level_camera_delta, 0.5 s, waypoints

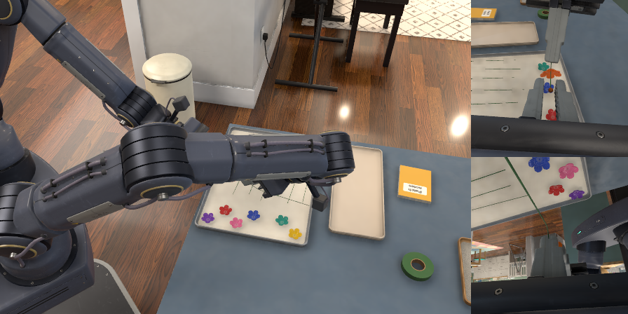R 23 685 657, -64 67 39, -53 -2 -85, 0. L -33 686 686, 81 45 -39, -43 0 -90, 14. Camera 806, 0 69 73, 100 0 0

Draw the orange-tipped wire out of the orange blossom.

R500500500 L500500500500501501488
